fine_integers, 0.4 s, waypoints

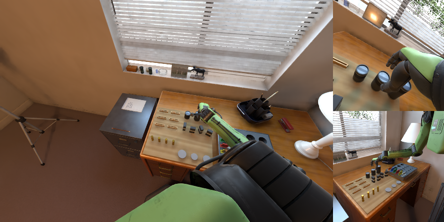R 467 -488 127, 22 -10 -97, 71 -67 23, 56, tips 15 11 124, 24 82 126, 6 82 125, -10 40 66. Base. Head -28 52. Camera 116 -36 812, 54 -29 -79, -47 -88 0
46681,-48813,12669,27074,11806,2402,5567,1482,1145,12449,2371,8211,12551,617,8213,12510,-973,4039,6555,0,0,0,-4878,9067

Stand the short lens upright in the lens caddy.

53074,-44676,9944,29300,11142,16,5551,1548,1179,12435,2376,8269,12540,615,8219,12506,-978,4077,6508,5,-2,0,-4854,9068
